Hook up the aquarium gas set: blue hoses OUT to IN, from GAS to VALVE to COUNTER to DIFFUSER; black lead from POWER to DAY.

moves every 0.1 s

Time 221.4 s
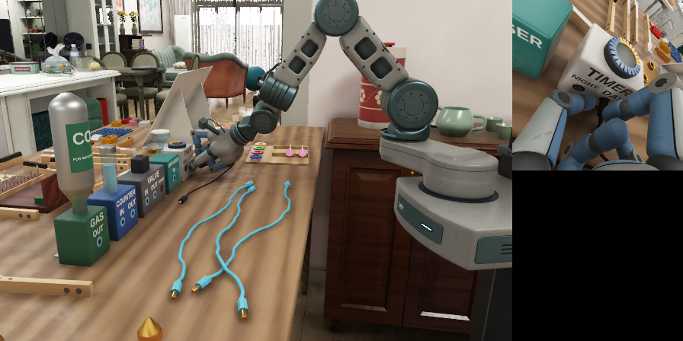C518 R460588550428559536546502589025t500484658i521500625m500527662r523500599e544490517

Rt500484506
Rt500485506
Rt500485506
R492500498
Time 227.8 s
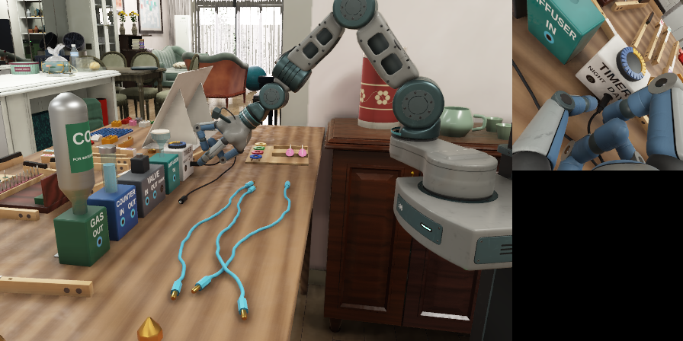C518 R466582548427568509512500599019t500486658i521500625m500524658r523500599e560485529

R515488474500486500500
R514492463500484500500
R511496454500483500500e513497495
R510498449500482500500
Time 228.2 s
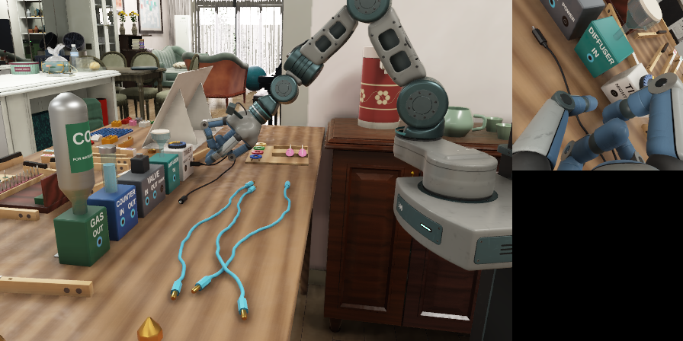C518 R471578533426567493490500600019t500486658i521500625m500524658r523500599e567482528

R510499447500482500500
R509500446500482500500
R509499446500483500500
R509499447500483500500
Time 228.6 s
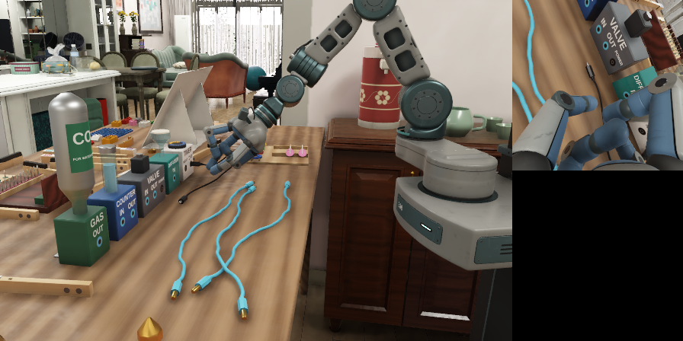C518 R476578510430567475466499594019t500486658i521500625m500524658r523500599e568481524

R509500446500482500500
R509500447501482500500
R509499446501483500500
R509499446500483499500
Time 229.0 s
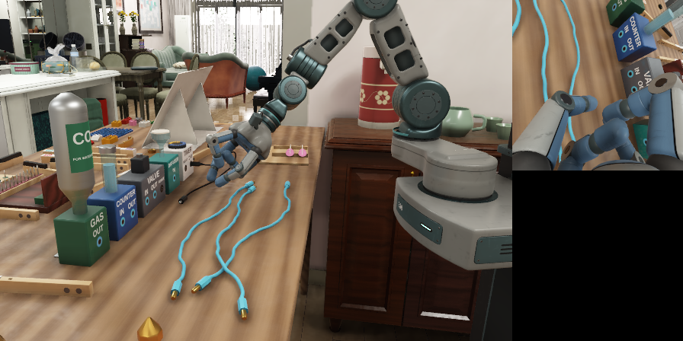C518 R480578487439568460443498582019t500486658i521500625m500524658r523500599e566480518

R509500446500483499500e491503487
R509500447500482500500e489503487
R509499447500482500500e487504486
R508499446500483500500e486505484
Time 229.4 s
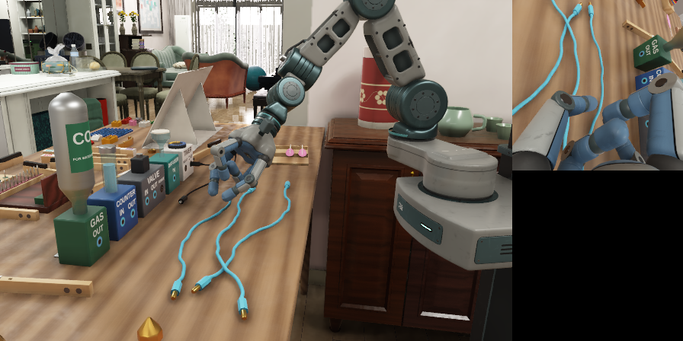C518 R484578464451568446424498565019t500486658i521500625m500524658r523500599e561481512

R509500446500483500500
R509499446500483500500
R508499446500483500500
R508500446500483500500
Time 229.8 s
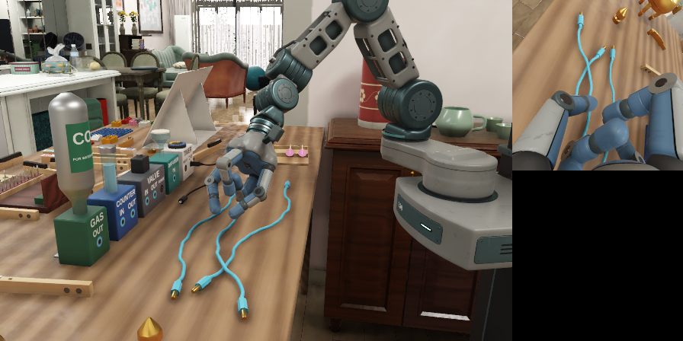C518 R489577441466569436411498545019t500486658i521500625m500524658r523500599e555483504

R509499446500483500500
R509499446500482500500
R508500447501482501500
R508501448501483500500
